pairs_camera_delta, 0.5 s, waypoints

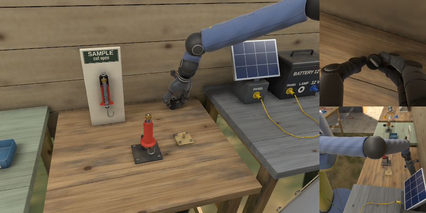R 68 -19 1177, -21 59 78, 88 -24 42, 24, tips 0 -24 176, 15 23 178, -15 22 178. Base. Camera 678, 3 -83 -56

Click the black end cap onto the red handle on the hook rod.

position x=-2 y=-11 z=-19 rotation rx=+0.0 ry=-0.2 rz=-0.1 grip=-15 thumb thumb_x=+0 thumb_y=+13 thumb_z=-4 index index_x=+0 index_y=-9 index_z=-3 middle middle_x=+0 middle_y=-11 middle_z=-3 | base forward=+0 left=+0 turn_left=+0.0
